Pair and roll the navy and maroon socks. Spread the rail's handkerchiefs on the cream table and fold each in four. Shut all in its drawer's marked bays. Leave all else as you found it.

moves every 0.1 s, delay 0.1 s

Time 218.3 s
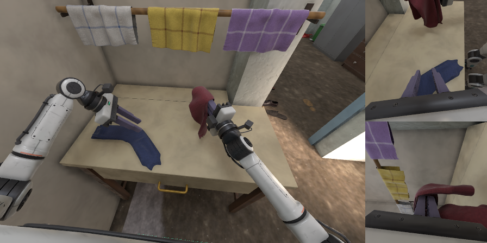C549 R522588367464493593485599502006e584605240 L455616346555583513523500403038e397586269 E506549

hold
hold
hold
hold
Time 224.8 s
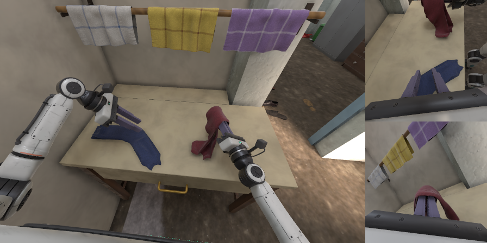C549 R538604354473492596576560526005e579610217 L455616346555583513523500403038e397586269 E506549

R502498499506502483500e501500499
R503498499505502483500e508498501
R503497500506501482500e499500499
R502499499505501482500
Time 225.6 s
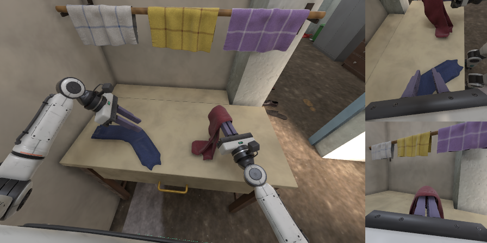C549 R540603353474491596596508527005e578610216 L455616346555583513523500403038e397586269 E506549

R504499500505503483500
R504499500505503482500
R503500500505502482500
R503500500505502483500
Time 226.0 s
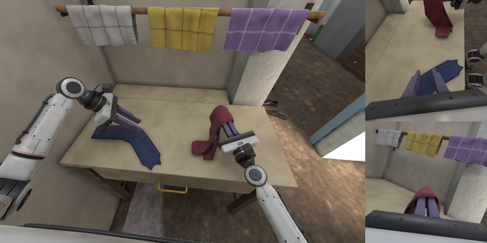C549 R542602353475491596595480523005e577610215 L455616346555583513523500403038e397586269 E506549

R504500500505502483500
R504499500505502482500
R504499500505502482500
R504500500504503483500
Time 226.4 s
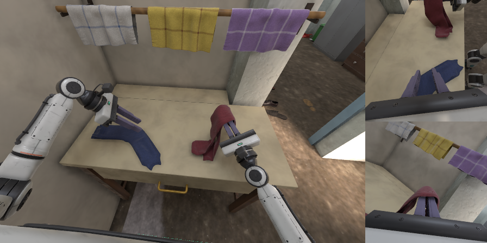C549 R544602353475490596587453517005e580610215 L455616346555583513523500403038e397586269 E506549

R503500499504503483500
R503500499505502482500
R504500500505502482500
R504500500504502483500
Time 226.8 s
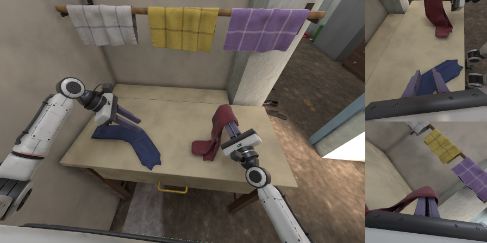C549 R545602353476490597571430510005e580610215 L455616346555583513523500403038e397586269 E506549

R503499500504502483500
R503499500505503482500
R504500500505503482500
R504500499504502482500
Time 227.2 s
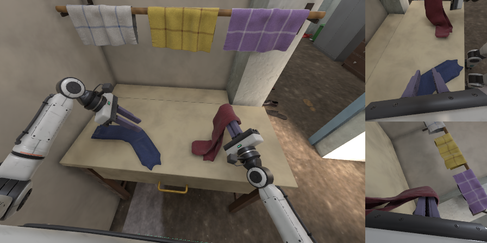C549 R547602353477490597550413503005e580610214 L455616346555583513523500403038e397586269 E506549

R504500500504502482500
R503500500504502483500
R503500500504503483500
R503500499504503482500
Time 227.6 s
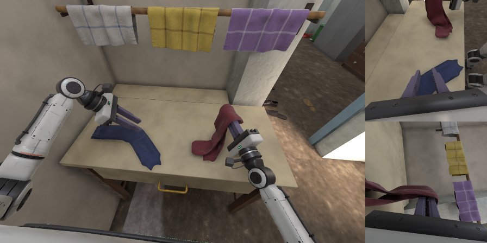C549 R548602353478490597524403496005e580609214 L455616346555583513523500403038e397586269 E506549

R503499499504502482500
R504499500504502482495
R504500500504502483500
R503500500504502483500
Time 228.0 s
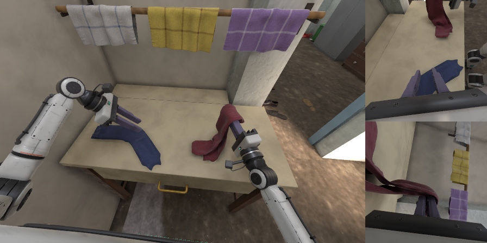C549 R550602352479490597496401489005e580609213 L455616346555583513523500403038e397586269 E506549

R503500500504503482500
R504500500504503482500
R504500500504502482500
R504500500504502482500
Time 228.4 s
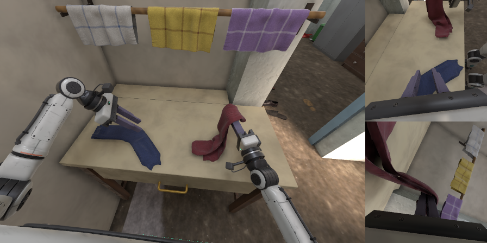C549 R551602352480490597469406484004e580609213 L455616346555583513523500403038e397586269 E506549

R503500499504503482500
R503500499504503482500
R503500500504502482500
R504500500503502482500
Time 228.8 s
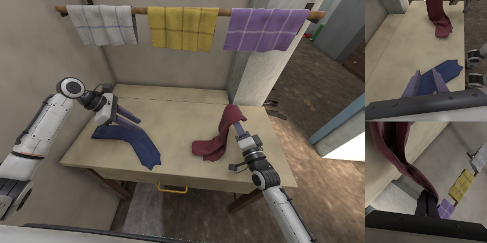C549 R553602352480490598444420480004e580609213 L455616346555583513523500403038e397586269 E506549

R504500499503503482500
R503500499504503482500
R503501500503502484500
R502501500502501490500
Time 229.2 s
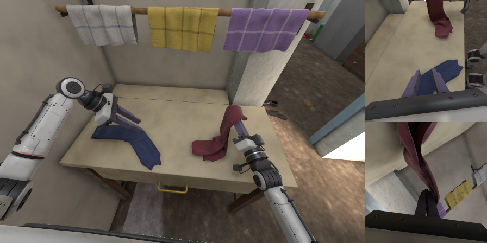C549 R554602352481490598423439479004e580609212 L455616346555583513523500403038e397586269 E506549

hold
R500500500
hold
hold
R506501499500501498500
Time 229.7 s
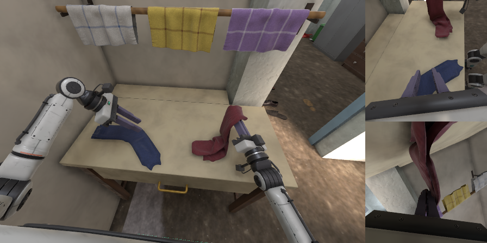C549 R555602352481490598418447479004e581609212 L455616346555583513523500403038e397586269 E506549

R511502497500502496500
R514503496499502496500
R515503496499503496500
R516503496500503495500
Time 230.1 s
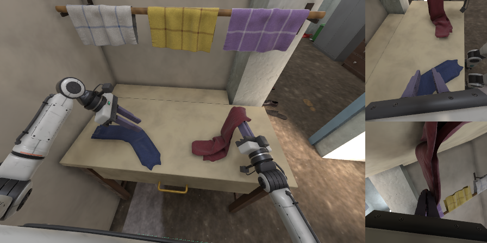C549 R559603351483491598416450481004e582609210 L455616346555583513523500403038e397586269 E506549

R516504496500503495500
R517504496500503495500
R518503496499504495500
R518503496499504495500
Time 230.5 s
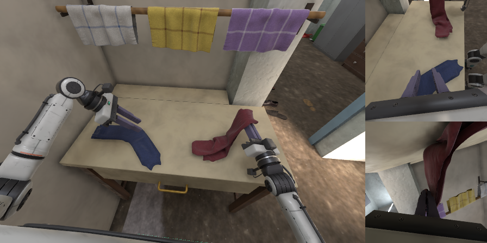C549 R567605349487493599411457485004e584608208 L455616346555583513523500403038e397586269 E506549

R518504496500504494500
R517504496500503493500
R516503496499504494500
R514503496499504494500
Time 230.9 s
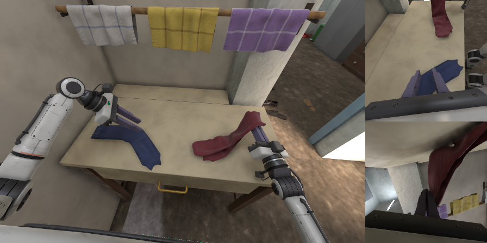C549 R575606347492495600407465491004e585607205 L455616346555583513523500403038e397586269 E506549

R513503497499504493500
R511503498499503491500
R509502498499503489500
R507501498500502487500
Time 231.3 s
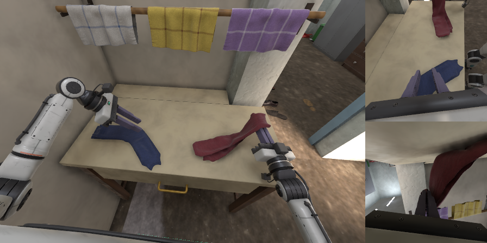C549 R580607346496497600403475495004e584607203 L455616346555583513523500403038e397586269 E506549

R506501498500501485500
R506502498499500484500
R506502498499500483500
R505501498499500483500
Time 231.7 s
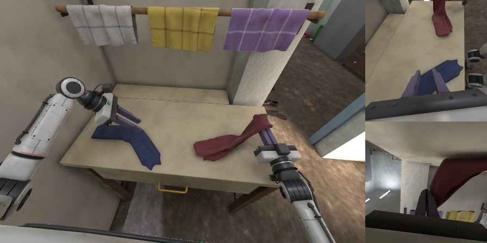C549 R583608345497499600400500497004e585606202 L455616346555583513523500403038e397586269 E506549

R505501499499501483500
R505501499499501483500
R505501499500500483500
R505500498500500482500
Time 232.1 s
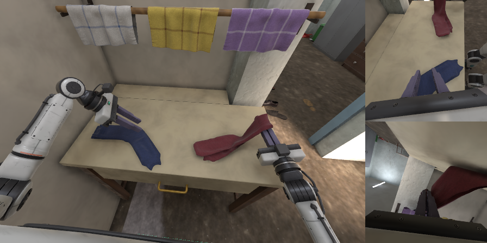C549 R585608344498501600403526498004e588605202 L455616346555583513523500403038e397586269 E506549

R504501498499500482500
R504501499499501482500
R504501499499501482500
R504501499499500482500
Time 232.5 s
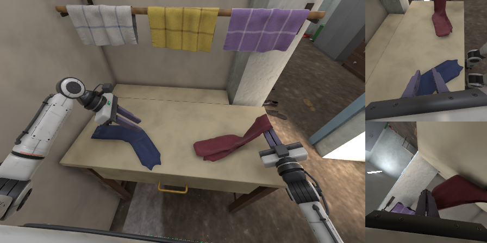C549 R587609343499502600413548498004e590604201 L455616346555583513523500403038e397586269 E506549

R504501499499500481500
R504501499499501481500
R503501499500501482500
R503501499500500481500e505497499
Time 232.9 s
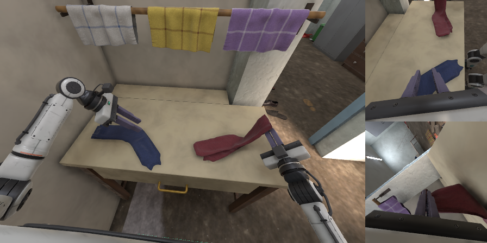C549 R589609343501504600432574497004e592603201 L455616346555583513523500403038e397586269 E506549

R504501498499500481500
R504501498499500481500
R503501499499501482500
R502500500499501489500
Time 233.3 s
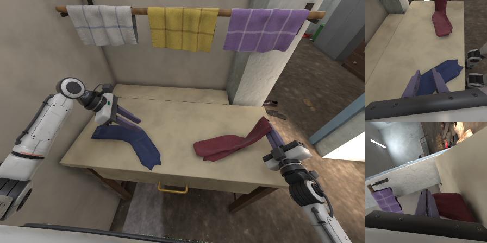C549 R591610342502505600456590496004e594602200 L455616346555583513523500403038e397586269 E506549

R501499500500500497500
hold
hold
hold
hold
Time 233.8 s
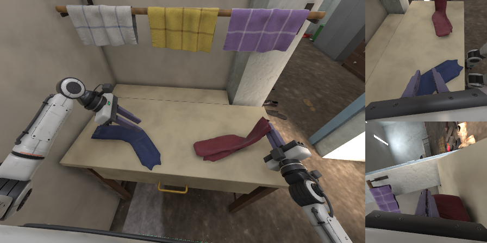C549 R591610342503505600462592496004e595602200 L455616346555583513523500403038e397586269 E506549

R501501500500500492500
R503501499499500483500
R504502498499500481500
R504502498498499481500
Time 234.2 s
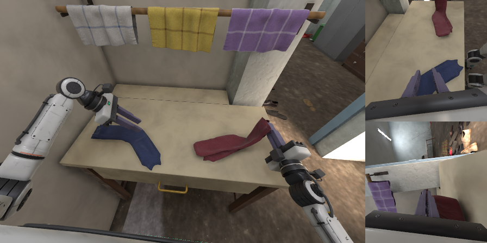C549 R592610342504506600477597495004e595601200 L455616346555583513523500403038e397586269 E506549

R504503498497499481500
R504503498497498482500
R504503498497498482500
R504504498496498482500
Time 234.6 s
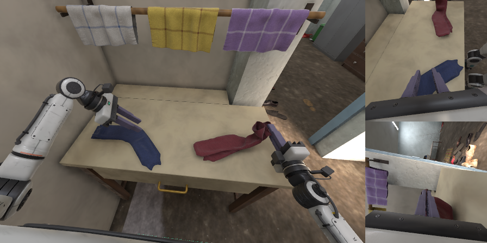C549 R594611341503509600505599491004e602598200 L455616346555583513523500403038e397586269 E506549

R504504499496498482500
R504505498496498483500
R503505498497498483500
R503505498497498483500
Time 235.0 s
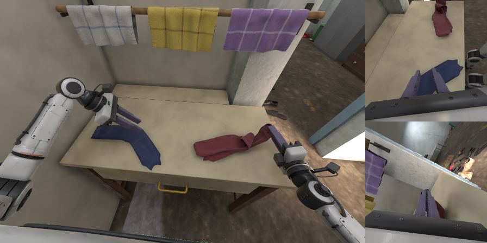C549 R595613340504514599532594486004e611591202 L455616346555583513523500403038e397586269 E506549

R504506498496498483500
R503506498496498483500
R503506498497498483500
R503506498497498484500
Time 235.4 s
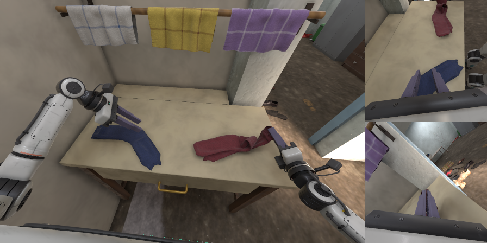C549 R597616339505518598555581483004e617585204 L455616346555583513523500403038e397586269 E506549

R504506497497498484500
R504506498497499484500
R503507498497499485500
R503507498497498485500
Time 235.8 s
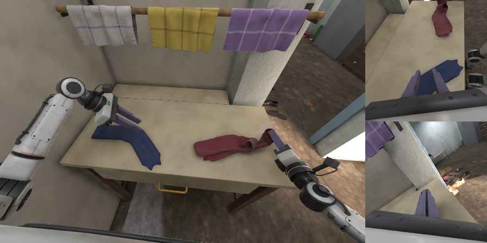C549 R598618338507521598574565481004e621582206 L455616346555583513523500403038e397586269 E506549

R504507498497498485500
R504506498497499486500
R503506498497499487500
R503506498497498487500
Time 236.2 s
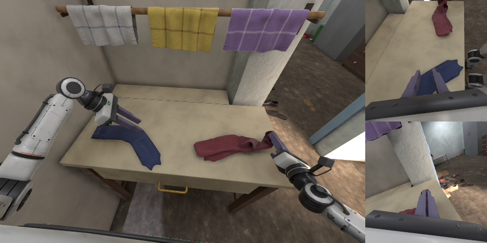C549 R600621337510523597587546480004e623579208 L455616346555583513523500403038e397586269 E506549

R503507499497497487500
R503508499496497488500
R502509498495497489500
R502510498495497490500
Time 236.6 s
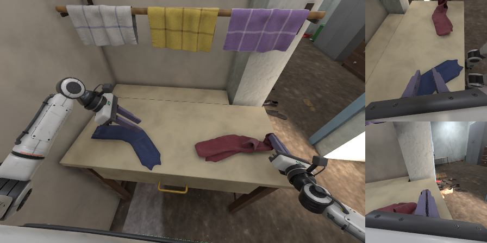C549 R601624337511526596594530482004e625577210 L455616346555583513523500403038e397586269 E506549

R502510499496497490500
R503510499496497490500
R502511498496497491500
R502510498497497492500
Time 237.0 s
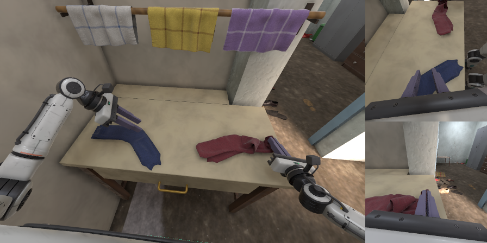C549 R602629336511531594598512485004e626575212 L455616346555583513523500403038e397586269 E506549

R502509499497497492500
R502508499497498493500
R501505499498499496500
hold
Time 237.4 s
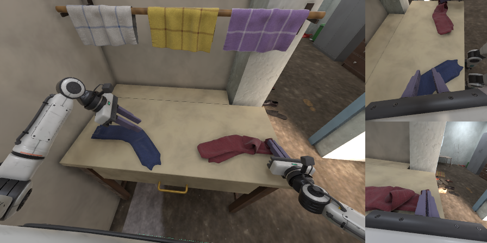C549 R603633335511534593599501488004e627575213 L455616346555583513523500403038e397586269 E506549

hold
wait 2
R499496501499499498500
R498493502497498496500
R497491502495498495500
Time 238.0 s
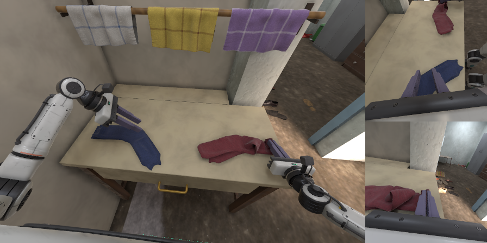C549 R603632336511535593599499489004e627574214 L455616346555583513523500403038e397586269 E506549

R497490502495497495500
R496491501494497495500
R494491501494497494500
R492492501494494491500
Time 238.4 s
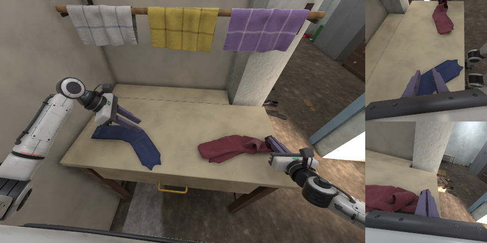C549 R601628336510541591599491493004e630568217 L455616346555583513523500403038e397586269 E506549

R490494501493492488500
R488494502493491487500
R486495502493490487500
R485497501493490487500
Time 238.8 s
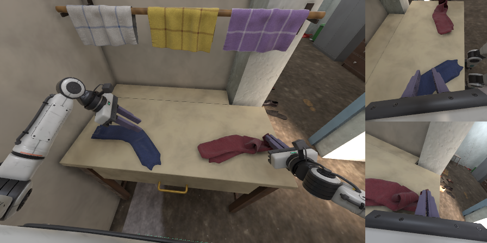C549 R597625337508549587597475505004e632564222 L455616346555583513523500403038e397586269 E506549

R485498501494490487500
R485501502495490487500
R485504502495489487500
R486506501495489487500
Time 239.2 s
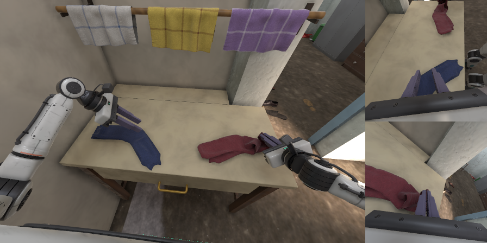C549 R590625338506555583588458522004e632564227 L455616346555583513523500403038e397586269 E506549

R487508500496490488500
R488509500496490489500
R489509500496491489500
R491509501496492491500
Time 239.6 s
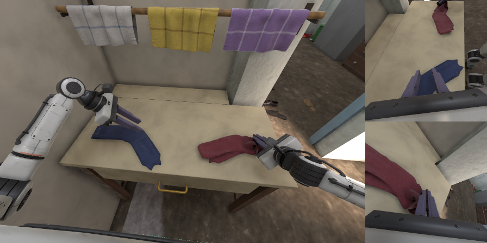C549 R584628338503560580574445539004e631565231 L455616346555583513523500403038e397586269 E506549

R493509501497494493500
R494509500497495494500
R495507500498496494500
R498504499
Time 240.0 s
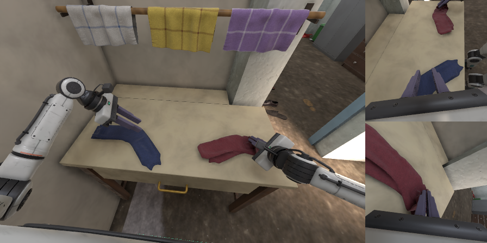C549 R581632338503564577562439548004e629567235 L455616346555583513523500403038e397586269 E506549

R500501499500499499500
R500500500
hold
R500500500500500500510
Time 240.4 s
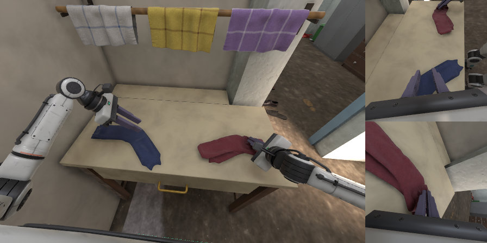C549 R580633338503564577559437550004e629568235 L455616346555583513523500403038e397586269 E506549

R500500500500500500504
R500500500500500500510
hold
R500499500500500500509
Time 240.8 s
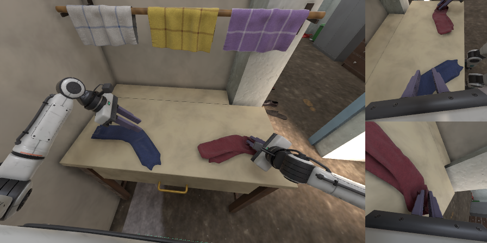C549 R580633338503564577559437550012e629568235 L455616346555583513523500403038e397586269 E506549

hold
R500499500
R500499500
R500500500499500500506
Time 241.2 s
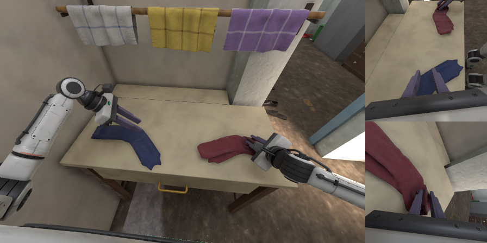C549 R580632338503564577559437550022e629567235 L455616346555583513523500403038e397586269 E506549

hold
hold
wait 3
R499496496
R499491492500500500503
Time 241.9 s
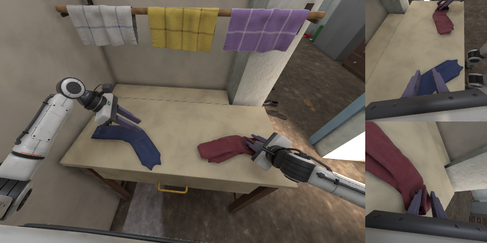C549 R580632338504564576559437550028e629567235 L455616346555583513523500403038e397586269 E506549

R499487489
R499485489501500500504
R500485488
R500486489500500500503
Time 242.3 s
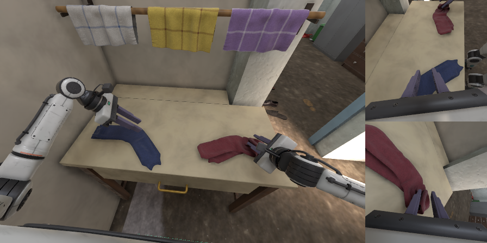C549 R580627334504564577559437550032e631564233 L455616346555583513523500403038e397586269 E506549

R500488491
R501490493499500501500
R503494496496504504500
R504497497491508506504
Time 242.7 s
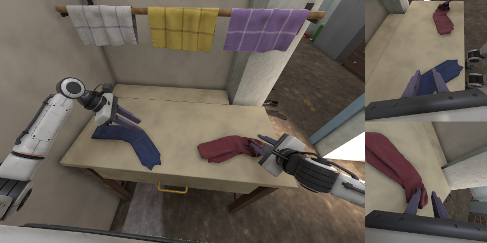C549 R580622329503565576560438550035e633560230 L455616346555583513523500403038e397586269 E506549

R504498497489510507500
R504498497488511508500
R504498497488511508500
R503498497488511508504
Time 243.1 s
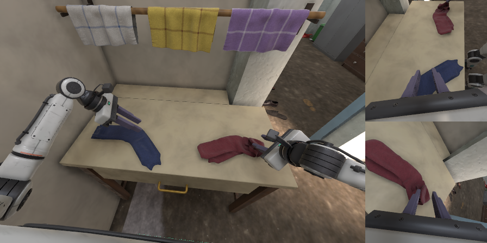C549 R582620328506576565573452549039e633559234 L455616346555583513523500403038e397586269 E506549

R504499497488511508500
R504499497488511508500
R505499498488511508500
R505499498488511508504
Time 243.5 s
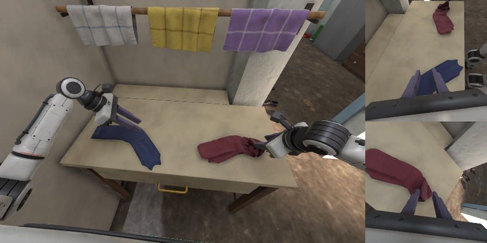C549 R583620327505587549586471543043e632558239 L455616346555583513523500403038e397586269 E506549

R505499499488511508500
R505499500488511508500
R505500500489511508500
R505500501489510507504
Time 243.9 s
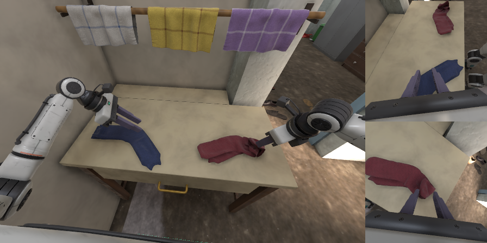C549 R586619326500595532594489531047e630559244 L455616346555583513523500403038e397586269 E506549

R505499502490510507500
R505499502490509506500
R505499503491509506500
R504500503491508506503
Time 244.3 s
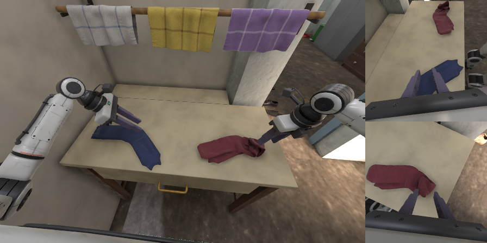C549 R588619327493598516599504517051e627559249 L455616346555583513523500403038e397586269 E506549

R504500503492507505500
R504500504493507505500
R505500504493507504500
R504500504494505503500
